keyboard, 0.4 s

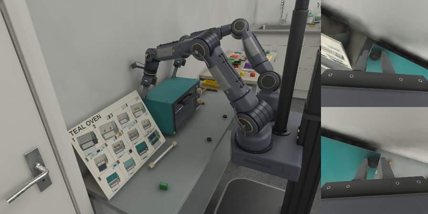R 49 476 1401, -34 94 6, 18 0 98, 30. L -129 475 1108, -33 94 6, 18 0 98, 29. Base. Camera 667, -4 45 89, 100 9 0

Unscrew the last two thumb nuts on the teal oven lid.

R> d14 f1 s5 x1 L> a14 f1 w5
